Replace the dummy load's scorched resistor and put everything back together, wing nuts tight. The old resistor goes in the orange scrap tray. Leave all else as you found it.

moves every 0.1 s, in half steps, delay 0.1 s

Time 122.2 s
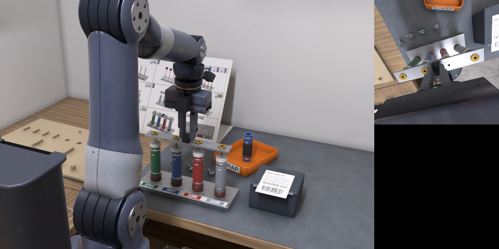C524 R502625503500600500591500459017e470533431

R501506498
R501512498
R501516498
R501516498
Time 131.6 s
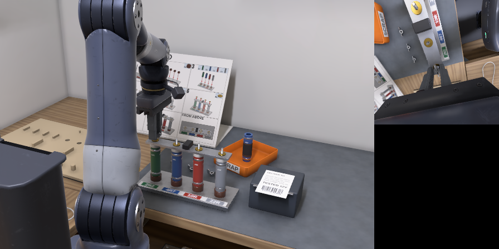C524 R480630513500600500459500409018e468534437

R501478498
R502460501
R510468517
R516486532500500500482
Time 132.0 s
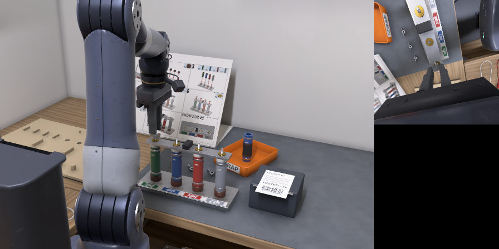C524 R480624513500600500459500409018e467533436

R513498527
hold
hold
R501500498
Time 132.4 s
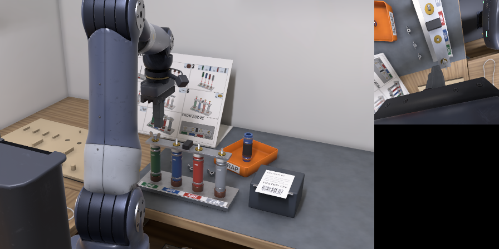C524 R482624518500600499459499409000e468534440

R501510498
R502522497500496500500
R513518485500480500500
R521508471502464501500
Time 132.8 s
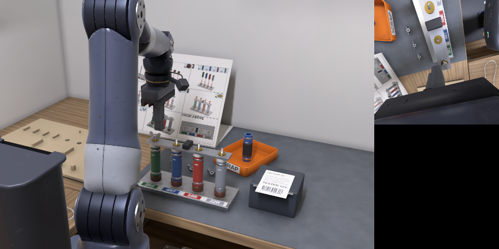C524 R482627517500600499462499408000e468535440

R514500461502458501500
R498498459500456500500
R483500463498456499500
R470500470498456499500
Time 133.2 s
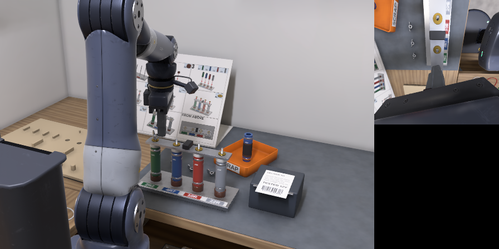C524 R484627510500600500492500400000e468533435

R461500489500456500500
R459500505500456500500
R468498523500456500500
R481498536499456502500
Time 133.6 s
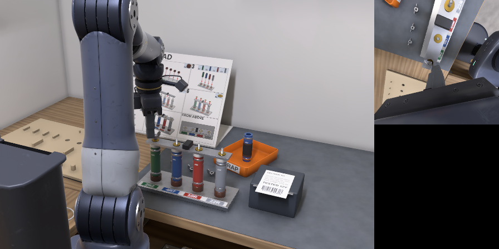C524 R476628508501600500525500403000e466533431

R498498540499456502500
R514500538502456501500
R531500528502456501500
R541500515503456500500
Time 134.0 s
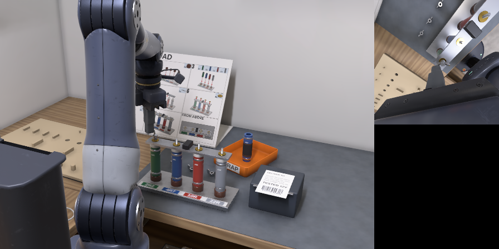C524 R476628516500600499556500417000e467534439

R542500496501456498500
R535498479500456500500
R526498465500456500500
R512500457501456498500
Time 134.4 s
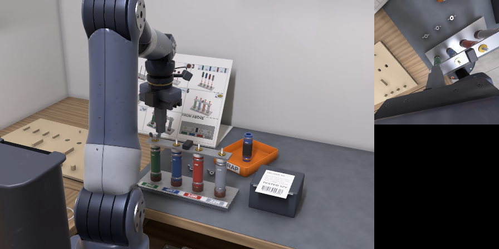C524 R484628515499600500580500440000e469534440

R491500458501456498500
R475500467500456500500
R464500481500456500500
R460500498498456499500
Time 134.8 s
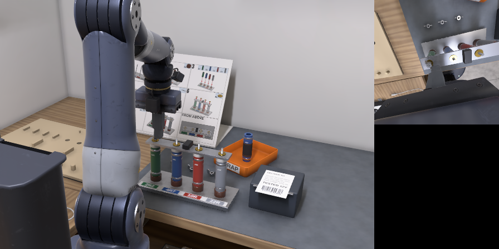C524 R481628507500600500595500470000e467533432

R462498514500456500500
R472498531499456502500
R490500540499456502500
R508500540502456501500
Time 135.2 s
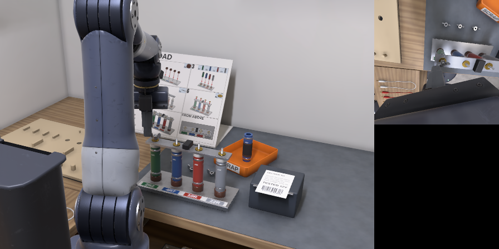C524 R475628511500600499600500502000e466533434

R522500534502456501500
R535498521500458500500
R544500505501456498500
R542500486501456498500
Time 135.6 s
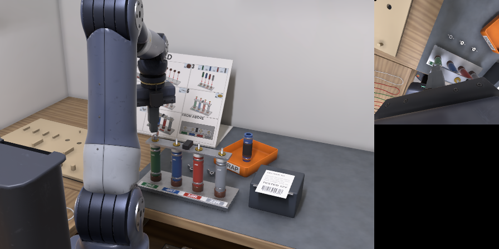C524 R479628518499600499594501535000e468535441

R531500471500456500500
R517498460500456500500
R500498456501456498500
R482500460501456498500
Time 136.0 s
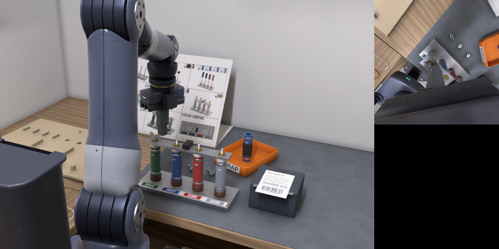C524 R485628512499600500577501563000e469534437

R469500472498456499500
R461500489498456499500
R461500509500456500500
R466500522499456502500
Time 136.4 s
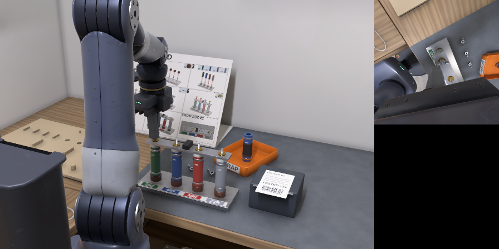C524 R478628508501600500552500585000e467533431

R479498535499456502500
R498498540502456501500
R516500539502456501500
R530500530500456500500
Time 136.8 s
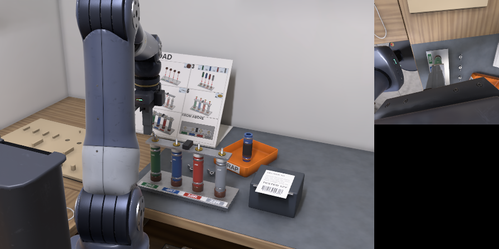C524 R475628515500600500521500598000e467534437

R540500512500456500500
R541498495502458501500
R537500477503456500500
R526500465501458498500
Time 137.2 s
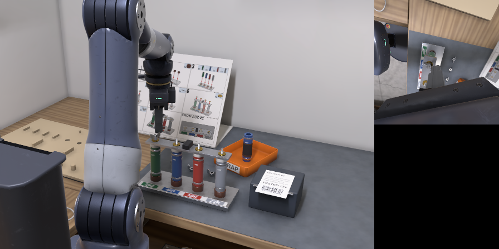C524 R483628517499600500488500599000e468535441

R508500459500474500500
R492500457
R475498467
R465496479498502499518
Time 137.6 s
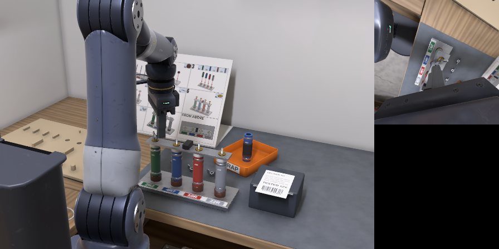C524 R483628509499600500472500596000e468533434

R475486497498500499500
R490476510500500500500
R502478524
R504490528
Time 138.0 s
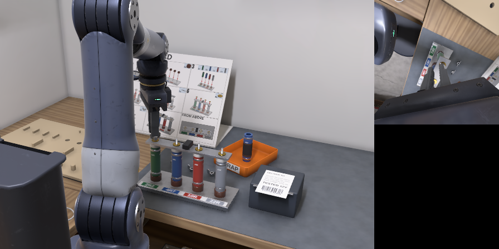C524 R479625509500600500473500596018e467533431

R505496521
R501498508
hold
hold
R501514498500488500500
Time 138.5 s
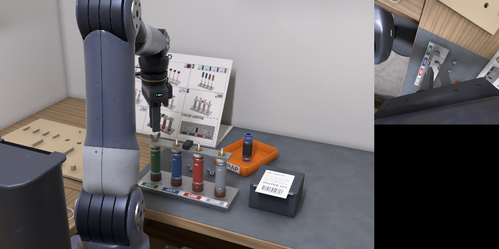C524 R480624513500600500473500596018e467533435

R501528498500476500500
R501532498500472500500
R501526498500478500500
R501514498500488500500
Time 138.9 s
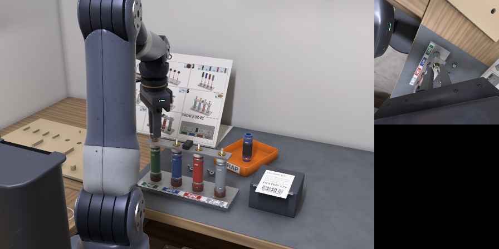C524 R480629512500600499459500591018e467534437

hold
hold
R500500500502500501482
hold
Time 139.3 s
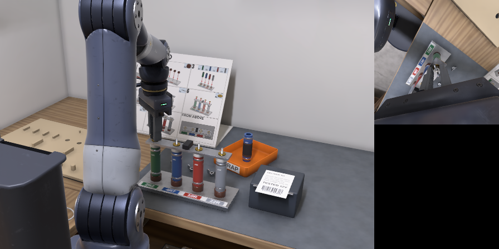C524 R480631512500600499455501589018e468534437

R501498498
hold
R501498498500508500500
R501498498500542500500
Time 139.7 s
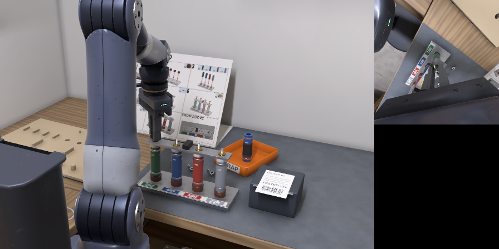C524 R480631512499600500455500589013e468534437

R501498498500580500500
R501498498500598500500
R501498498500600500500
R501498498500600500500
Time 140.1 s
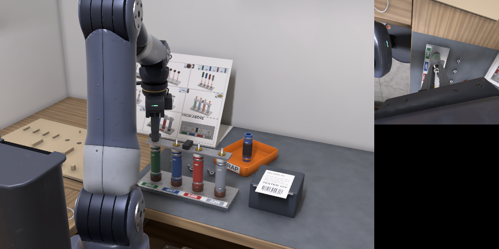C524 R480631512499600500502500600013e468534437

R501498498500600500500
R501498498500602500500
R501498498500602500500
R501498498500602500500
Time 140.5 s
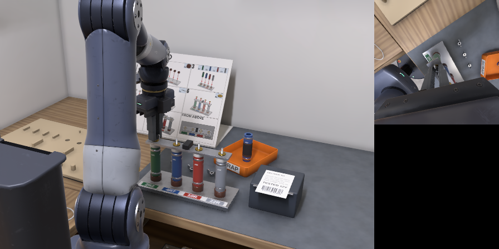C524 R480631512500600500570500571013e468534437

R501498498499602502500
R501498498499602502500
R501498498500600500500
R501498498500602500500
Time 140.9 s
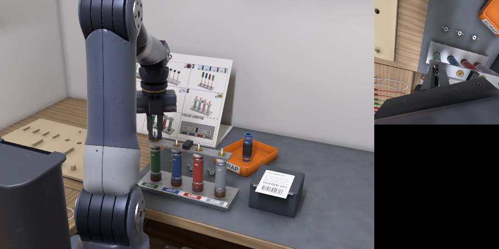C524 R480631512500600500600500503013e468534437

R501498498500602500500
R501498498500602500500
R503498500500602500500
R503498500500600500500
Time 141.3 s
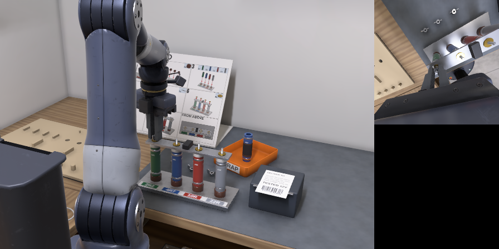C524 R480631512500600500574500433013e468534437

R501498498500602500500
R501498498500602500500
R501498498502594501500
R501498498502560501500
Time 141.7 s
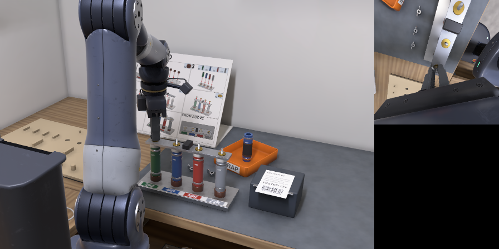C524 R480631512500600499509499400012e468534438

R501498498500524500500
hold
hold
R501498498500504500512
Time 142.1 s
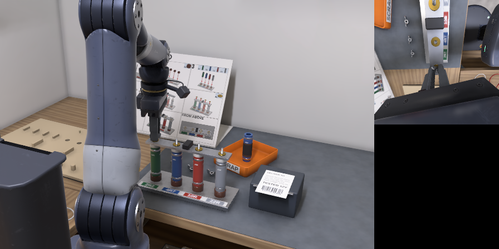C524 R480631512500600500484500401012e468534437

hold
hold
hold
R500496500
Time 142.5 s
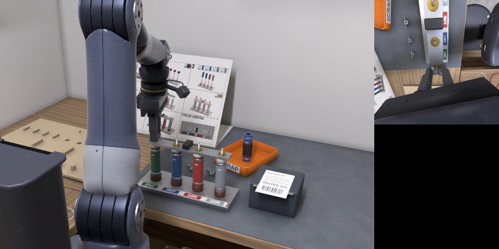C524 R480631512500600500482500402024e468534437

R501476498
R506456502
R528452516500504500500
R554464535500508500500
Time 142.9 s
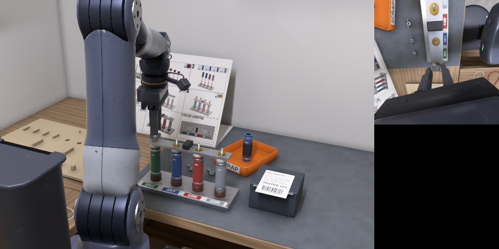C524 R481624513500600500481500402024e467533436

R573498546500512500500
R578530550500514500500
R572560548500514500500
R558580540500514500500
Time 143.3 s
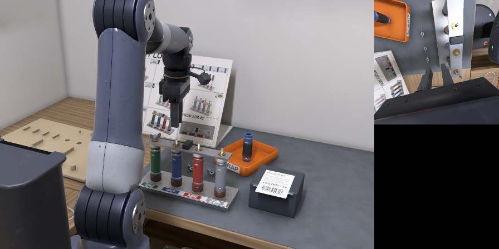C524 R496626523499600500472500404024e472536445

R543594529501514498500
R532602521501514498500
R521602513501514498500
R511592506501510498500
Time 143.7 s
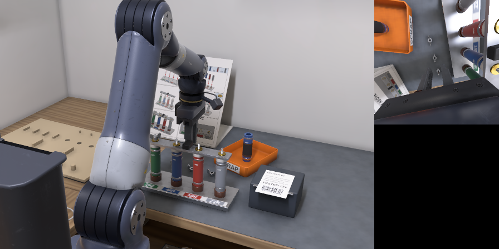C524 R505647529499600499463499407024e479543460

R504564501501506498500
R501534498
R500512497
hold
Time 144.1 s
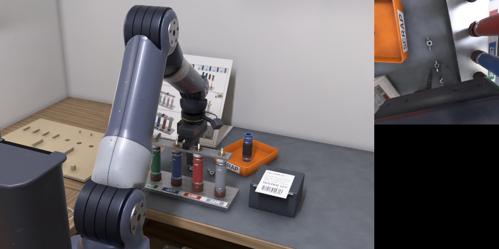C524 R506659530500600500459500409024e482547467

hold
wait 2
R500514500500510500500
R500530500500520500500
R498532499500522500500
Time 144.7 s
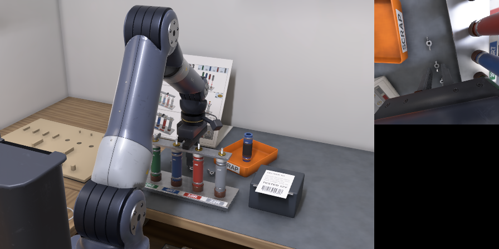C524 R506660530500600500456500410024e483548468

R498524499502518501500
R500514497
hold
R501498498500500500500
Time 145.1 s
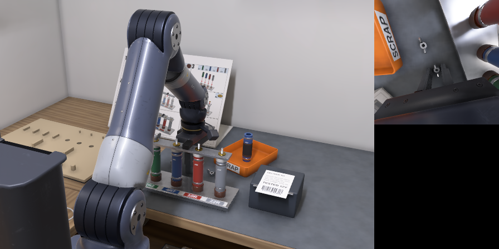C524 R505666530500600500445500416024e484550470

R500498500500500500476
hold
hold
hold
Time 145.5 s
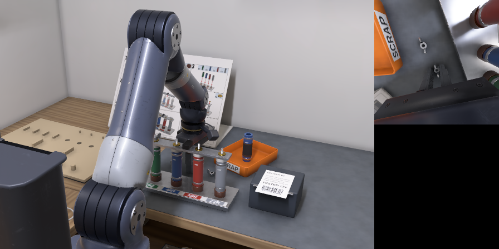C524 R505666530500600500445500416014e484550470

hold
hold
R500472497500492500500
R501442496500478500500
R499424494500454500500
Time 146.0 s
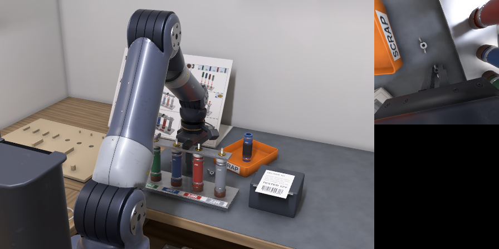C524 R505664530500600500447500415013e483549469

R498420493500434500500
R496418489500424500500
R493420485500424500500
R493420482500422500500
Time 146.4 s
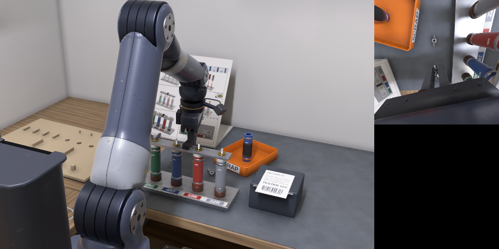C524 R505647529500600500489500401013e480543461

R491422476500422500500
R487426468500424500500
R482432460498424499500
R478446449498424499500
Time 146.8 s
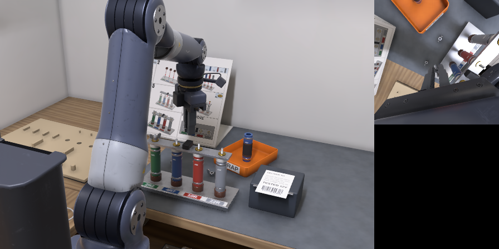C524 R503630524500600501546501411013e476538450

R476460442499428502500
R476482442499440502500
R479500447500454500500
R482516457500470500500
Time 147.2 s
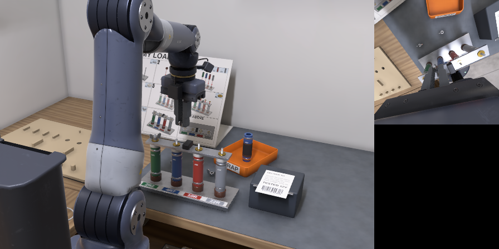C524 R497621513500600500584500446013e471534437

R487524468500484500500
R493516482
hold
R500500500
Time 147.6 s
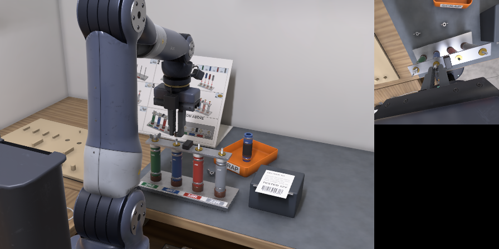C524 R494625506500600500591500459013e469533432

hold
hold
hold
R501506498
R501514498
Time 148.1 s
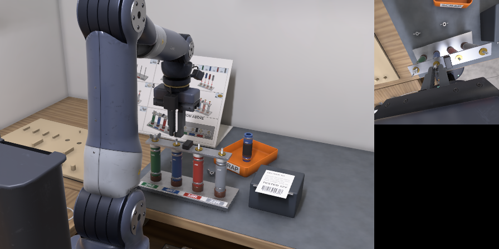C524 R494625506500600500591500459013e469533432

R503516500
R502514501
R501510498
R501504498
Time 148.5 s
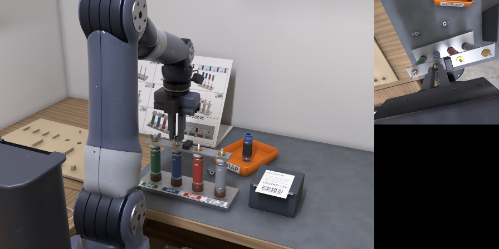C524 R494628506500600500591500459013e469533433

hold
hold
R501502498
R501506498500506500500
R501506498500542500500
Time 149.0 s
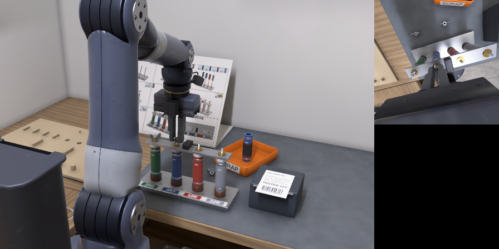C524 R494629506500600500591500458013e470533433

R503502500500582500500
R503500500500602500500
R503500500500606500500
R503500500500606500500
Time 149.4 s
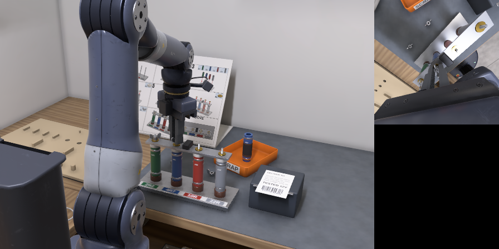C524 R494630506500600500552500414013e470533434

R503500500500606500500
R503500500500606500500
R503500500500598500500
R503500500500562500500
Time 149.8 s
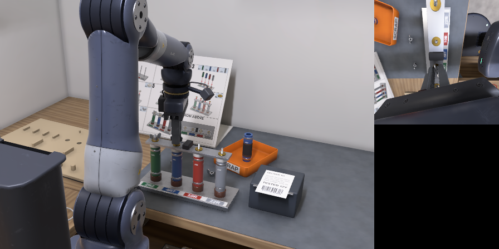C524 R494630506500600500476500403013e470533434

R503500500500522500510
R503500500500504500505
hold
hold
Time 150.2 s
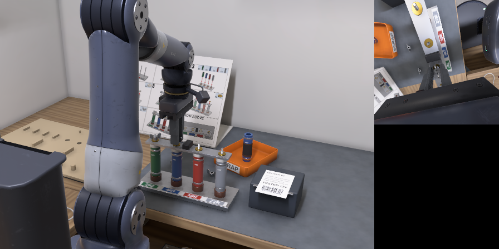C524 R495630506500600500459500409018e470533434

R500496497
R500478497
R502460501
R509468519
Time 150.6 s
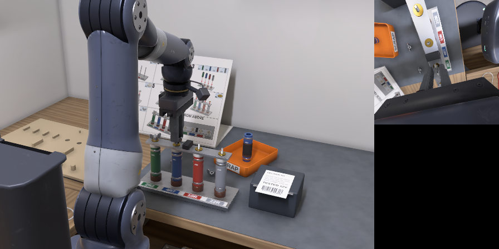C524 R495627506500600500459500409018e469533433

R517486535500500500482
R513498527
hold
R501498498
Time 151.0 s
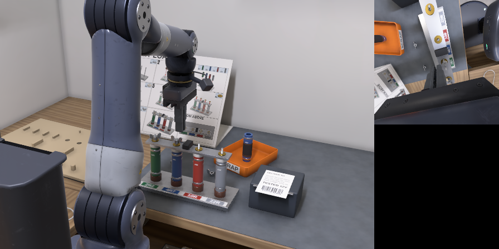C524 R497624511500600500459500409000e471534436

R501500498
R501512498
R502522497500498500500
R512518487500482500500
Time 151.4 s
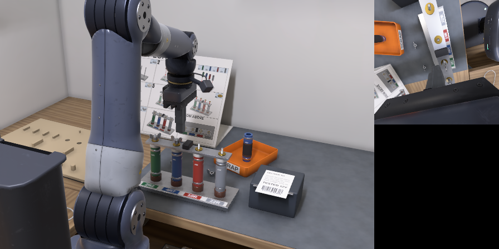C524 R497626511500600500459500409000e471534437

R520508473500464500500
R514500461500458500500
R499498457500456500500
R483500463500456500500
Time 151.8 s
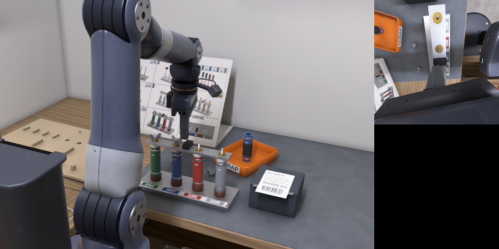C524 R500627505500600500484500401000e471533434

R469500475500456500500
R460500490500456500500
R459500505499456502500
R466498522499456502500
